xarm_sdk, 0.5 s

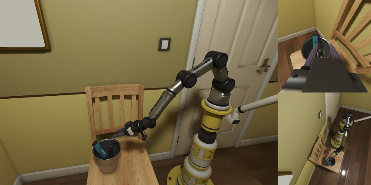R 620 -27 717, 67 -45 -59, -56 -83 -1, 42. Camera 648 648 1320, -20 -88 -44, -98 21 3
arm.set_servo_cartesian([620.3, -27.3, 716.7, -179.1, -53.5, -34.8])
arm.set_gripper_position(449)

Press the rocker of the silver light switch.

arm.set_servo_cartesian([580.2, -56.4, 835.4, -178.5, -50.4, -42.0])
arm.set_gripper_position(331)
